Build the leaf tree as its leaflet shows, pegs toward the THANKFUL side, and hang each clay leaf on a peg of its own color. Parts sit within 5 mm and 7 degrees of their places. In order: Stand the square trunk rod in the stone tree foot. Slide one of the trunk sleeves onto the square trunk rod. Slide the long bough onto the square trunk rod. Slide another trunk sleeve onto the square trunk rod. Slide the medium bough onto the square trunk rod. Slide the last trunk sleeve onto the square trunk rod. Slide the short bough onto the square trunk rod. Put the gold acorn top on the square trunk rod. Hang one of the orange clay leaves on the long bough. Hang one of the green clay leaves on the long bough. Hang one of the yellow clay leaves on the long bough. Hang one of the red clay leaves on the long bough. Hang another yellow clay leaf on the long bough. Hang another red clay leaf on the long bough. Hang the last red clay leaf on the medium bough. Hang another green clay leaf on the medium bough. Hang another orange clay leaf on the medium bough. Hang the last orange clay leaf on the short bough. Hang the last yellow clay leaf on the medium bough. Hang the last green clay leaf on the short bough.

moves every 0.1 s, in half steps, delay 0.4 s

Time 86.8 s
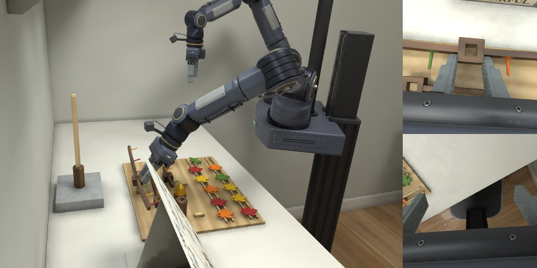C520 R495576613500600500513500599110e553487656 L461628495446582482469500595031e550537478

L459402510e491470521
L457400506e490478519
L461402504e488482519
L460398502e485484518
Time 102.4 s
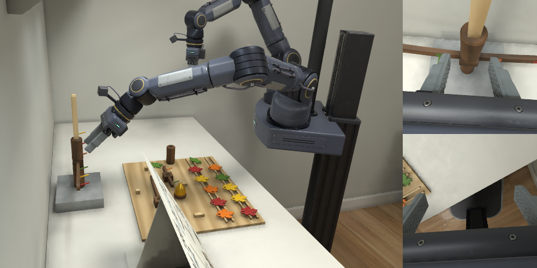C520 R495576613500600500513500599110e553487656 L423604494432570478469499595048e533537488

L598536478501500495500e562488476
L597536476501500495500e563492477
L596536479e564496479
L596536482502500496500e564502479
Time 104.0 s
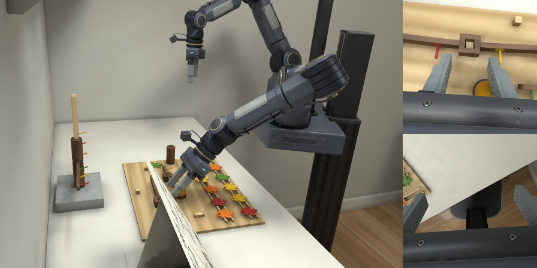C520 R495576613500600500513500599110e553487656 L484631482439577481470500595045e577538470

L485526497
L486526496
L489524497
L490518499
L496508500
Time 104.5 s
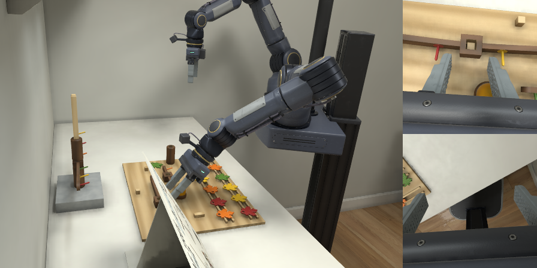C520 R495576613500600500513500599110e553487656 L483634482439577480469500595045e576540470

hold
hold
L503498501500500500477
hold
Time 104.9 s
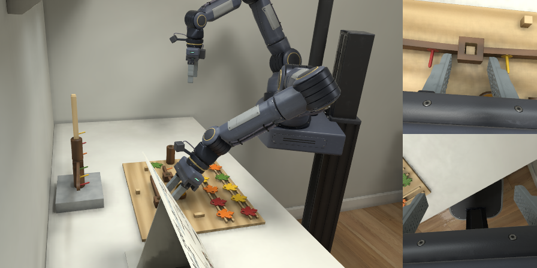C520 R495576613500600500513500599110e553487656 L480639481439577480469500595045e573546469

hold
L501496502
hold
hold
hold
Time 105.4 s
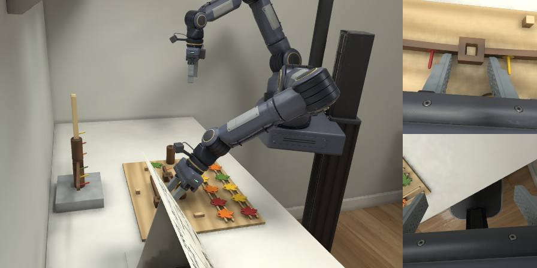C520 R495576613500600500513500599110e553487656 L480640481439577480469500595041e573546469

hold
L501478502
L501454502
L496428505
L488412507
L471406514
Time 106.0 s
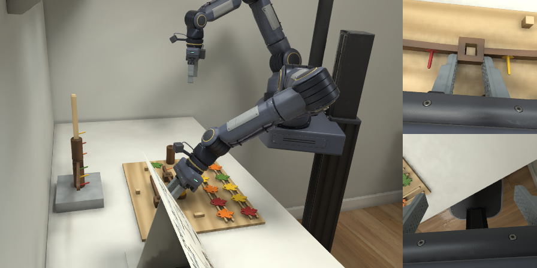C520 R495576613500600500513500599110e553487656 L479639481439577480469500595031e573546469

L455408522e464422542
L446412527
L442412527
L442414527
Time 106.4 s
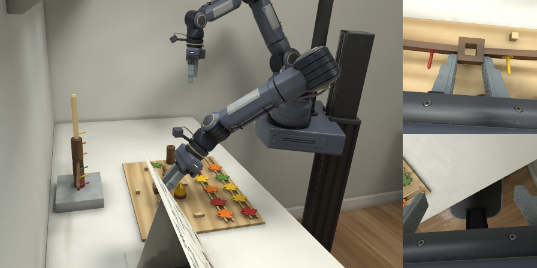C520 R495576613500600500513500599110e553487656 L478626481439577480469500595031e572531473

L442416527e472466532
L442416527e478482522
L442416524e477492516
L441414522e473496513
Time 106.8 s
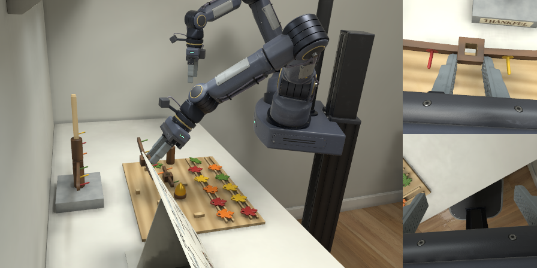C520 R495576613500600500513500599110e553487656 L466606486439577481469500595031e564515483

L441414522e469500514
L441414522e462506515
L439414522e456510516
L438422513e449514516
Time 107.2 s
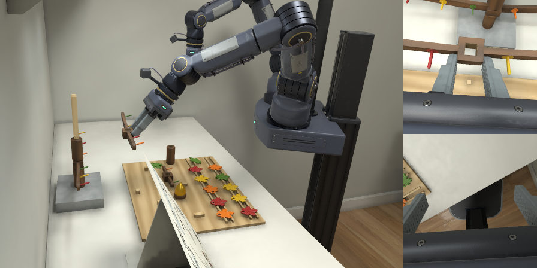C520 R495576613500600500513500599110e553487656 L453588491439577481470500595031e558509488

L440434505e447518517
L451454499e455518514
L467472496e467516510
L484484496
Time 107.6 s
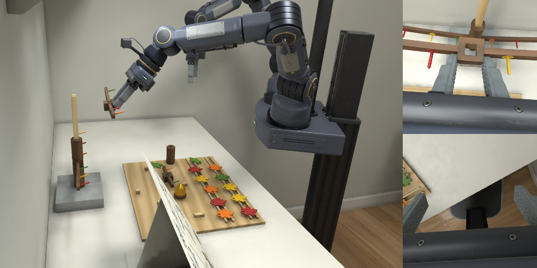C520 R495576613500600500513500599110e553487656 L439570496439577481470500595031e551510492

hold
hold
hold
L486498496500498500500
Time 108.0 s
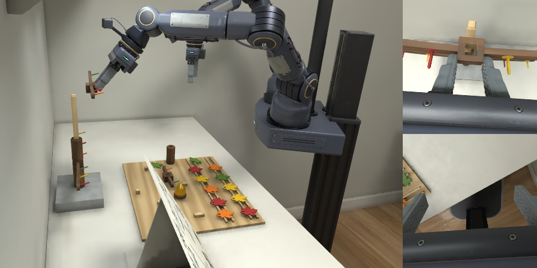C520 R495576613500600500513500599110e553487656 L428560496439577481470500595031e542513495

L466498490
L455500487498500501500
L458502487
L478510494
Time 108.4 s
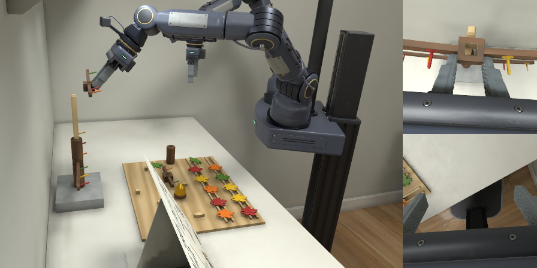C520 R495576613500600500513500599110e553487656 L427559495439577480469500595031e541514495

L496516500
L503516501
L503516501
hold
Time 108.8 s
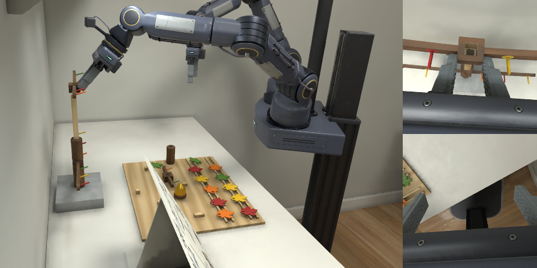C520 R495576613500600500513500599110e553487656 L418560492439577480469500595031e533520497

hold
L504496502
hold
L504500502
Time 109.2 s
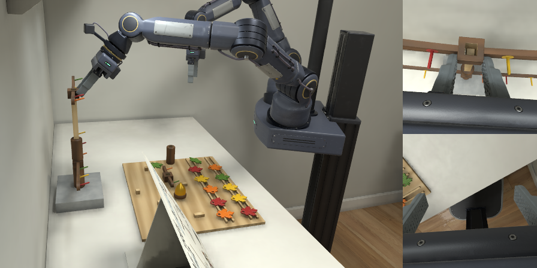C520 R495576613500600500513500599110e553487656 L418564492439576480469500595031e532521497

L502516503
L501536502
L503556501
L504570502
L504578502
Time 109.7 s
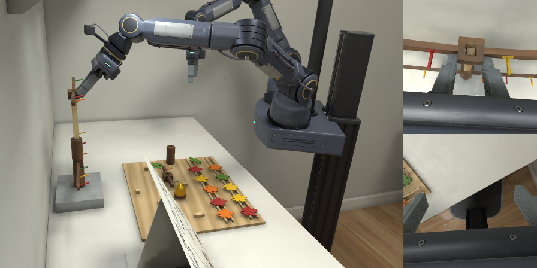C520 R495576613500600500513500599110e553487656 L418565492439576480469500595031e532521497

L503580501
L504570502
L502550503
L502532503
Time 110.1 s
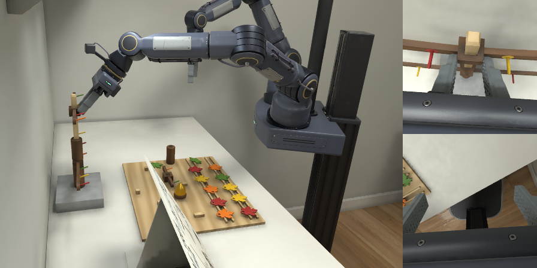C520 R495576613500600500513500599110e553487656 L418579492439576480469500595031e531525495

L503518501500500500515
hold
hold
hold
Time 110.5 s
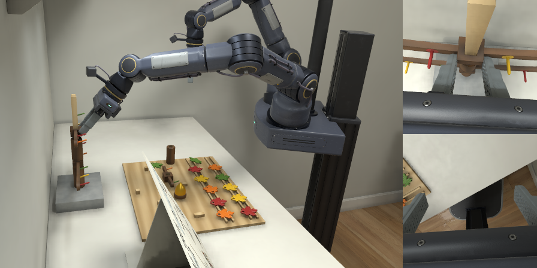C520 R495576613500600500513500599110e553487656 L418593492439576480469500595031e530530494

hold
hold
L518492508
L539484515
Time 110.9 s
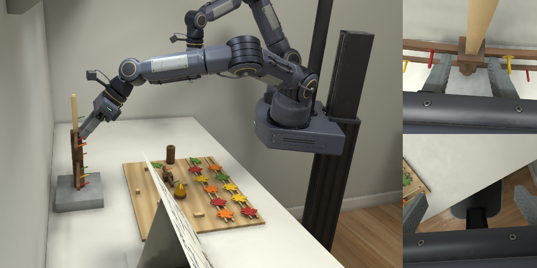C520 R495576613500600500513500599110e553487656 L418595492439577480469500595046e529532493

L561476522e542458485
L575474530500500500503
L582486542
L580504555499500503500
L576520563
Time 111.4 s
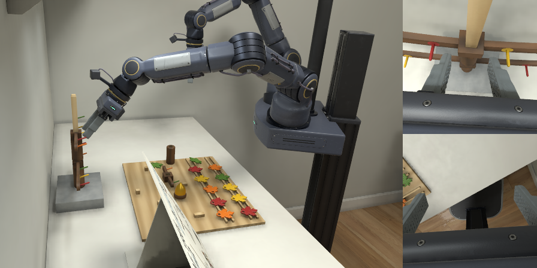C520 R495576613500600500513500599110e553487656 L420594493439577480469500595046e532528492

L568530569
L563532570501500502500e504494502
L564534571499500503500e500502500
L565532569e491508501
